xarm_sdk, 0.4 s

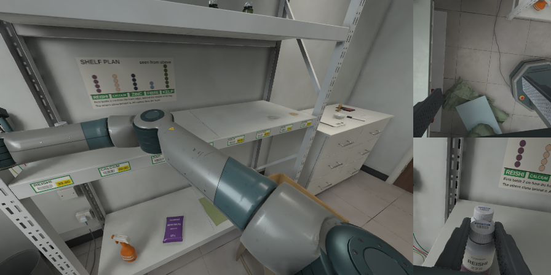R 885 48 867, 94 -26 -21, -26 -97 1, 37. L 503 552 1104, 0 0 -100, 0 -100 0, 128. Base. Head -40 28. Camera 125 -56 1107, 68 -57 -46, -64 -77 0
right.set_servo_cartesian([884.7, 47.8, 866.6, 178.2, -78.0, -13.4])
right.set_gripper_position(248)
left.set_servo_cartesian([503.4, 551.6, 1104.2, 179.9, 0.1, 0.0])
left.set_gripper_position(850)
base.move(0.0, 0.0, 0.0)
head.move(-40.1, 27.5)

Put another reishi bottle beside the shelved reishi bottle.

right.set_servo_cartesian([883.4, 47.8, 866.2, 177.6, -77.9, -12.9])
right.set_gripper_position(334)
left.set_servo_cartesian([503.5, 551.5, 1104.3, 180.0, 0.0, 0.0])
base.move(-0.1, -0.1, 0.0)
